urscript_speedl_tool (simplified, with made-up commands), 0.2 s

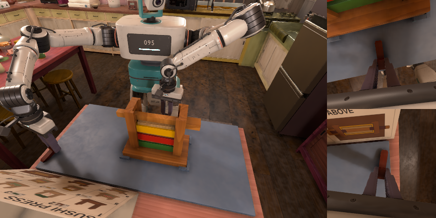R -429 549 376, -1 100 0, -91 -1 42, 18. L 23 548 557, 0 100 0, -96 0 28, 18. Base. Camera 582, 1 67 75, 100 -2 0

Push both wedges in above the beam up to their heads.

right: speedl(in_tool([-0.016, -0.018, -0.108, 0.00, 0.00, -0.22]), a=5)
right: rq_move(238)
left: speedl(in_tool([0.001, -0.032, -0.104, 0.02, -0.02, 0.15]), a=5)
left: rq_move(239)
set_base([0.000, 0.000, 0.00])
